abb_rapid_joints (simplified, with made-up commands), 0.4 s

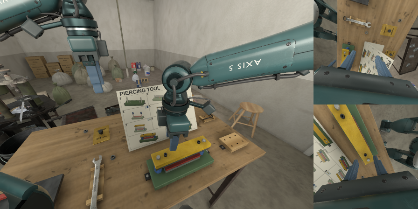R joints 130 8 -111 104 -52 70 151, 351 29 195, 0 0 -100, -94 -34 0, 44. L joints 140 53 -103 102 -55 111 -3, 367 260 359, 0 0 -100, 82 57 0, 58. Torso joints 373. Base. Camera 116 21 474, 83 20 -53, 23 -97 0
T_ROB_R: MoveAbsJ [130.2,7.8,-111.1,103.5,-52.3,70.1,151.4], v10, fine, tool0;
T_ROB_R: g_MoveTo 43.7;
T_ROB_L: MoveAbsJ [140.2,53.4,-102.9,101.8,-54.7,110.6,-3.4], v10, fine, tool0;
T_ROB_L: g_MoveTo 58.0;
Set_torso [373.4];
Set_base [0.0,0.0,0.0];

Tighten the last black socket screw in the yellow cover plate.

T_ROB_R: MoveAbsJ [134.7,16.2,-108.8,105.6,-48.9,77.1,147.3], v200, fine, tool0;
T_ROB_L: MoveAbsJ [140.2,53.4,-102.9,101.8,-54.7,110.6,-3.5], v10, fine, tool0;
Set_base [0.1,0.0,0.0];
